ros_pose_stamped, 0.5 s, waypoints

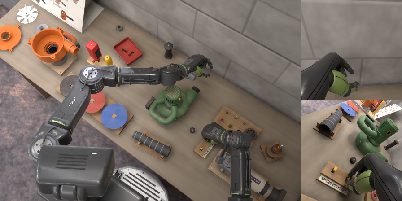R 459 -206 40, 0 0 -100, 10 100 -1, 1, tips 15 34 125, 16 57 126, 7 44 74, -10 40 66, -22 39 60. L 686 -64 184, 31 -61 -73, -95 -19 -24, 12, tips 15 -28 125, 15 -65 125, 7 -44 74, -10 -41 66, -21 -39 59. Base. Camera 93 -218 1363, 27 23 -93, 54 -84 -5
right_pose: {position: {x: 0.4593, y: -0.2057, z: 0.0397}, orientation: {x: -0.050, y: -0.999, z: 0.002, w: 0.002}}
right_gripper: {position: 0.0011}
right_thumb: {thumb_x: 0.0150, thumb_y: 0.0342, thumb_z: 0.1246}
right_index: {index_x: 0.0162, index_y: 0.0568, index_z: 0.1262}
right_middle: {middle_x: 0.0066, middle_y: 0.0437, middle_z: 0.0742}
right_ring: {ring_x: -0.0099, ring_y: 0.0400, ring_z: 0.0658}
right_little: {little_x: -0.0215, little_y: 0.0392, little_z: 0.0598}
left_pose: {position: {x: 0.6863, y: -0.0636, z: 0.1844}, orientation: {x: 0.694, y: -0.620, z: 0.340, w: 0.134}}
left_gripper: {position: 0.0119}
left_thumb: {thumb_x: 0.0155, thumb_y: -0.0278, thumb_z: 0.1245}
left_index: {index_x: 0.0150, index_y: -0.0654, index_z: 0.1254}
left_middle: {middle_x: 0.0066, middle_y: -0.0440, middle_z: 0.0741}
left_ring: {ring_x: -0.0096, ring_y: -0.0406, ring_z: 0.0657}
left_little: {little_x: -0.0214, little_y: -0.0387, little_z: 0.0595}
base: {forward: 0.0000, left: 0.0000, turn_left: 0.000}

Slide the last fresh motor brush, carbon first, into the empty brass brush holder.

right_pose: {position: {x: 0.4593, y: -0.2053, z: 0.0495}, orientation: {x: -0.050, y: -0.999, z: 0.002, w: 0.004}}
right_gripper: {position: 0.0000}
right_thumb: {thumb_x: 0.0160, thumb_y: 0.0478, thumb_z: 0.1195}
right_index: {index_x: 0.0181, index_y: 0.0437, index_z: 0.1201}
right_middle: {middle_x: 0.0066, middle_y: 0.0438, middle_z: 0.0692}
right_ring: {ring_x: -0.0099, ring_y: 0.0403, ring_z: 0.0608}
right_little: {little_x: -0.0207, little_y: 0.0398, little_z: 0.0550}
left_pose: {position: {x: 0.5584, y: -0.0926, z: 0.1784}, orientation: {x: 0.469, y: -0.849, z: 0.227, w: 0.088}}
left_gripper: {position: 0.0120}
left_thumb: {thumb_x: 0.0154, thumb_y: -0.0279, thumb_z: 0.1245}
left_index: {index_x: 0.0148, index_y: -0.0652, index_z: 0.1253}
left_middle: {middle_x: 0.0065, middle_y: -0.0440, middle_z: 0.0742}
left_ring: {ring_x: -0.0097, ring_y: -0.0403, ring_z: 0.0652}
left_little: {little_x: -0.0212, little_y: -0.0387, little_z: 0.0596}
base: {forward: 0.0001, left: 0.0002, turn_left: 0.000}
